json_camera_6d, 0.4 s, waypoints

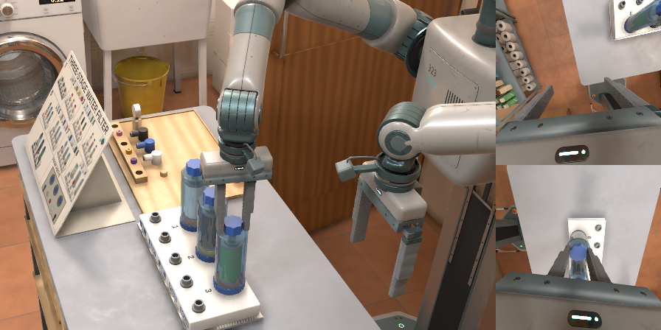R -30 117 1416, -6 82 56, -97 9 -23, 40. L 217 162 1206, -6 82 57, -34 -55 76, 128. Base. Camera 1110, 6 -82 -57
{"right": {"position": [-0.030, 0.117, 1.416], "rotation": [0.244, 0.560, -0.792, -0.968, 0.094, -0.232], "gripper": 0.040}, "left": {"position": [0.217, 0.162, 1.206], "rotation": [-0.940, 0.146, -0.308, -0.336, -0.553, 0.763], "gripper": 0.128}, "base": [0.000, 0.000, 0.000]}

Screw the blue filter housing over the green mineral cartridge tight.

{"right": {"position": [-0.029, 0.117, 1.418], "rotation": [0.382, 0.542, -0.748, -0.922, 0.168, -0.348], "gripper": 0.051}, "left": {"position": [0.217, 0.161, 1.207], "rotation": [-0.940, 0.146, -0.308, -0.336, -0.552, 0.764], "gripper": 0.128}, "base": [0.000, 0.001, 0.000]}
